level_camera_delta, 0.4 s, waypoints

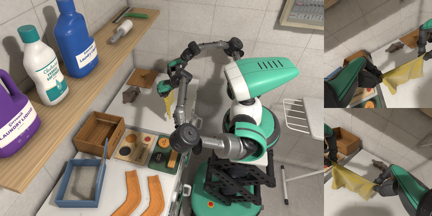R 65 801 1080, -6 98 -20, -96 0 29, 0, tips 16 39 125, 24 48 125, 8 48 126, -10 43 56, -22 41 51. L 20 797 924, 6 98 21, 96 0 -28, 0, tips 14 -40 125, 23 -49 125, 5 -49 126, -10 -43 56, -22 -42 51. Base. Camera 1043, 0 70 71, 100 0 0

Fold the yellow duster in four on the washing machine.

R501501500498499501500t501518494i498494497m497491495r500500500l501499500 L501500499499501501500t502484494i498508497m500509495r500500500l501500500 B500500500
